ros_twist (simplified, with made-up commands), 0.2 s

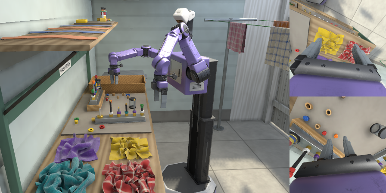R 514 -387 184, 0 0 -100, -69 73 0, 33. L 405 426 291, 0 0 -100, 0 100 0, 94. Base. Camera 823 1552 749, -27 -90 -33, -96 28 0

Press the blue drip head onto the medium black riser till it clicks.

right_twist: {linear: {x: 0.052, y: -0.184, z: -0.058}, angular: {x: -0.02, y: -0.01, z: -0.72}}
right_gripper: {position: 0.033}
left_twist: {linear: {x: 0.000, y: -0.002, z: 0.001}, angular: {x: 0.00, y: 0.00, z: 0.00}}
left_gripper: {position: 0.094}
cmd_vel: {linear: {x: 0.000, y: 0.000}, angular: {z: 0.00}}
